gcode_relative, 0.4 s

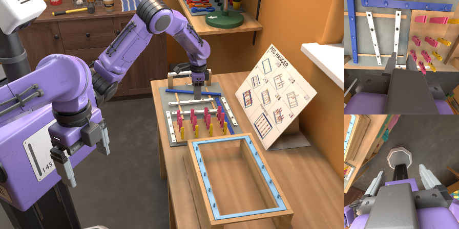R 345 -97 424, 0 0 -100, 0 -100 0, 94. L 238 640 134, 0 -1 -100, 51 -86 1, 30. Base. Camera 752 -411 910, -42 68 -60, 86 51 -2

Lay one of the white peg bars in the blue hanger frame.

T2 G91 G1 X-5.1 Y7.3 Z-50.3 A0.1 B-0.2 C1.6 S30.1
